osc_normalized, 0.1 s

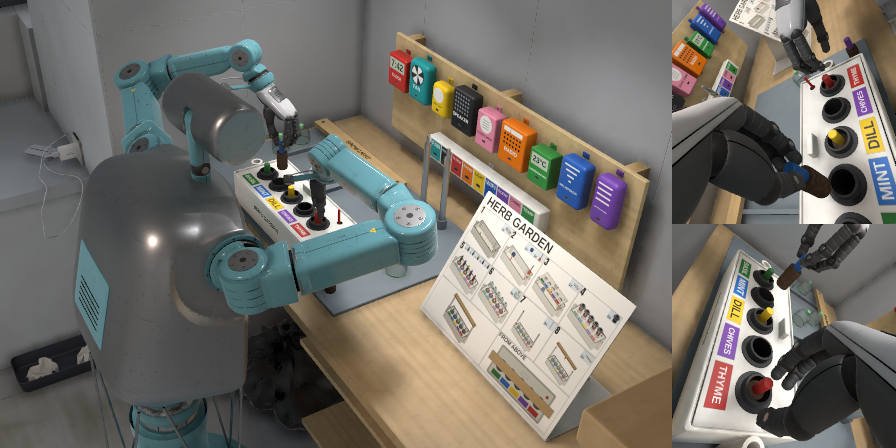R 422 57 154, 3 1 -100, 43 90 2, 32, tips 15 23 125, 24 70 126, 6 70 126. L 442 283 206, 1 1 -100, -50 87 0, 7, tips 15 -36 124, 24 -57 126, 7 -58 125. Base. Camera -351 -1320 1193, 42 71 -57, 86 -50 1

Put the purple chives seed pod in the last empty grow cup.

[-0.033, -0.098, -0.028, -0.001, 0.006, 0.098, 0.33, 0.000, 0.000, 0.000, 0.000, 0.000, 0.000, 0.000, 0.000, 0.000, -0.017, -0.013, -0.043, 0.000, 0.000, 0.000, 1.00, 0.000, 0.000, 0.000, 0.000, 0.000, 0.000, 0.000, 0.000, 0.000, 0.000, 0.000, 0.000]
